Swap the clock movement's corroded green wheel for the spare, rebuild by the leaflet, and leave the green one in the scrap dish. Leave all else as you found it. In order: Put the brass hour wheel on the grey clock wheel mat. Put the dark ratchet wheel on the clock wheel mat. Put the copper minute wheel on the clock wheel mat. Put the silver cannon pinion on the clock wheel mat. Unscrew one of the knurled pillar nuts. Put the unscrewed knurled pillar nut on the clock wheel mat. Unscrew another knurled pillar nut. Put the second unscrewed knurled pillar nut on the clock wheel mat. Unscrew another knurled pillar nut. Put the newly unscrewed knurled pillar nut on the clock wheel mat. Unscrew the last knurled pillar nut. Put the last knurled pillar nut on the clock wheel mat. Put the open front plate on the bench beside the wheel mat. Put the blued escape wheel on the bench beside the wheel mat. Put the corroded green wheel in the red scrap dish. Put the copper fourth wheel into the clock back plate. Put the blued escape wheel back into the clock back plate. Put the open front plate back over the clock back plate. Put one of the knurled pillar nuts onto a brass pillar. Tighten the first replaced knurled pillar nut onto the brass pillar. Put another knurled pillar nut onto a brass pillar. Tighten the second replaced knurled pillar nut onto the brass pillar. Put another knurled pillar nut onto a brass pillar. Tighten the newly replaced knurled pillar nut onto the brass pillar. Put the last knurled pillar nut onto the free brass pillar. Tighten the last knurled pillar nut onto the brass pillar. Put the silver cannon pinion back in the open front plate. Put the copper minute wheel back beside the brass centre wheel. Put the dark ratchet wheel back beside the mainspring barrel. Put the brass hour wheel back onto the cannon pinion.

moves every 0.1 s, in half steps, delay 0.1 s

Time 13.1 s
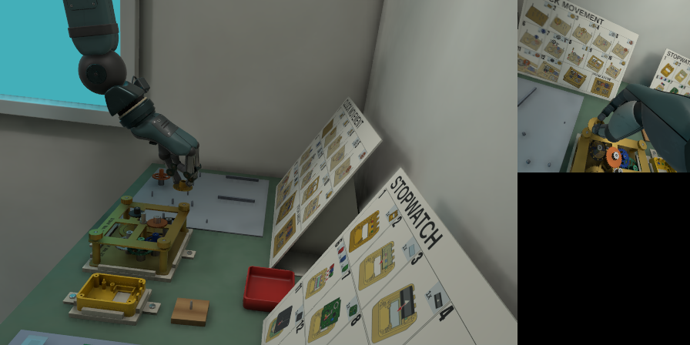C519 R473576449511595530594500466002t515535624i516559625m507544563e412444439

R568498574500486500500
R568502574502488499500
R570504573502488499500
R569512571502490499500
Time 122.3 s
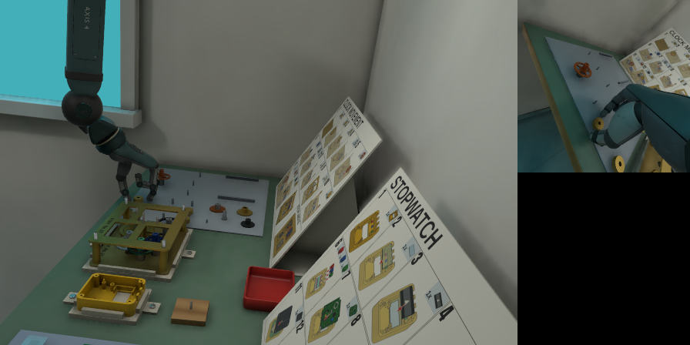C519 R442603483500600500592500539019t515523624i515570625m507544566e414462467

Ri500501500m500500502
Rm499500502
Ri500499500
R500498500i501498500m500500502
R500488500m500500501
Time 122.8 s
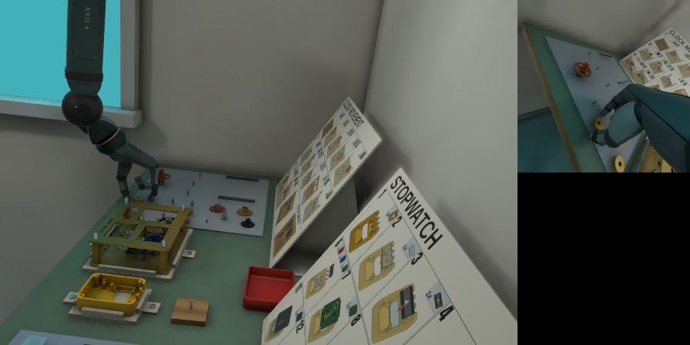C519 R442603483500600500592500539019t515524624i515572625m506543573e414462467

R500476500i500497500
R500466500
R499458498
R501450492501504502500
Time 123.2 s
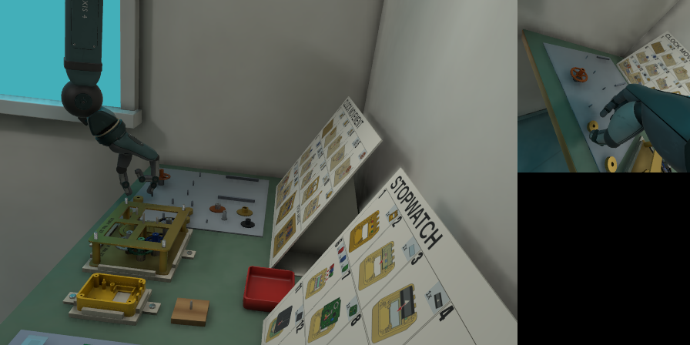C519 R443597483500600500592500539018t515524624i515570625m506543574e413458466

R504444482503510500500t500494500i500506500
R508448467507518500500t500492500i500507500
R510458453510524500500t500493500
R511468443511530502500i500503500
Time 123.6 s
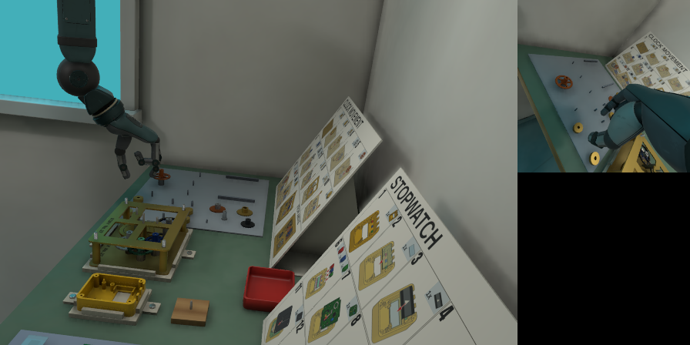C519 R444586478500600504595498530026t515518624i515575625m506543574e409447462

R512478437513532501500
R512486435513534501500
R514492433514534499500
R514496433513534498500
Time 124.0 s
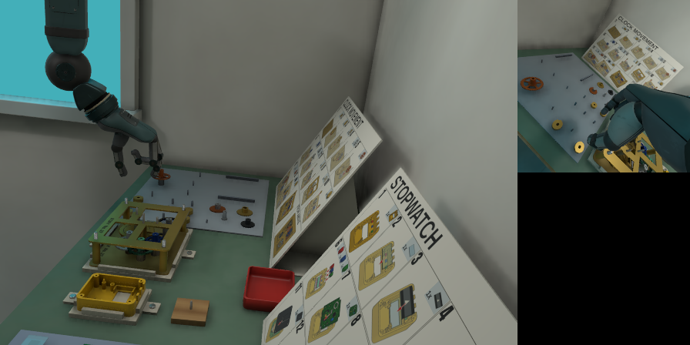C519 R446581465502599514600497505029t515516624i515577625m506543574e409443452

R514498433513532498500
R511500433513532498500
R511502433512532496500
R511502433512532496500
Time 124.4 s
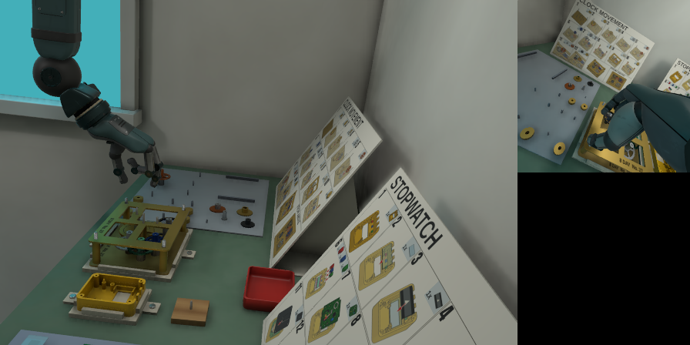C519 R449581452508597523598497480029t515516624i515577625m506543574e411443443

R511502433512532496500
R509502437512532496500
R508504443512528496500
R506512454509522496500
